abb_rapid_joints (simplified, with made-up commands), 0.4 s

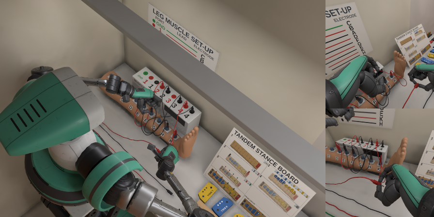R joints 64 69 -108 129 3 -32 117, 348 -98 966, -1 55 -84, 100 1 0, 1, tips 18 34 106, 20 55 109, 6 45 63, -10 42 56, -22 42 51. L joints 34 50 -48 130 40 -55 53, 409 25 1110, 5 -44 -90, -92 32 -21, 12, tips 18 -28 107, 17 -66 107, 7 -43 74, -10 -40 66, -21 -39 59. Torso joints 418. Base. Camera -258 -614 2420, 44 38 -81, 71 -70 6
T_ROB_R: MoveAbsJ [64.0,68.8,-108.4,129.0,2.5,-32.5,116.8], v10, fine, tool0;
T_ROB_R: g_MoveTo 1.1;
T_ROB_R: Set_thumb [17.6,34.1,106.4];
T_ROB_R: Set_index [19.7,55.3,108.6];
T_ROB_R: Set_middle [6.4,45.3,62.7];
T_ROB_R: Set_ring [-10.2,42.2,56.4];
T_ROB_R: Set_little [-21.6,41.7,51.3];
T_ROB_L: MoveAbsJ [33.7,50.1,-47.9,130.3,40.2,-55.0,53.2], v10, fine, tool0;
T_ROB_L: g_MoveTo 11.7;
T_ROB_L: Set_thumb [17.7,-27.9,106.6];
T_ROB_L: Set_index [17.4,-65.9,107.4];
T_ROB_L: Set_middle [6.5,-43.4,74.1];
T_ROB_L: Set_ring [-10.1,-40.0,65.8];
T_ROB_L: Set_little [-21.4,-39.1,59.3];
Set_torso [417.8];
Set_base [0.0,0.0,0.0];

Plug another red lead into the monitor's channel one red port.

T_ROB_R: MoveAbsJ [58.8,68.3,-97.7,129.1,-1.4,-22.1,130.9], v200, fine, tool0;
T_ROB_R: g_MoveTo 0.0;
T_ROB_R: Set_thumb [17.7,40.1,104.2];
T_ROB_R: Set_index [19.8,48.9,104.9];
T_ROB_R: Set_middle [6.4,45.4,62.3];
T_ROB_R: Set_ring [-10.5,42.5,56.2];
T_ROB_R: Set_little [-21.3,41.8,51.0];
T_ROB_L: MoveAbsJ [31.7,52.6,-48.8,131.3,45.6,-47.1,46.2], v80, fine, tool0;
T_ROB_L: g_MoveTo 11.9;
T_ROB_L: Set_thumb [17.6,-27.5,106.6];
T_ROB_L: Set_index [17.1,-66.2,107.3];
T_ROB_L: Set_middle [6.5,-44.0,74.4];
T_ROB_L: Set_ring [-10.1,-40.0,65.9];
T_ROB_L: Set_little [-21.1,-39.1,59.3];
Set_base [0.0,0.1,0.0];
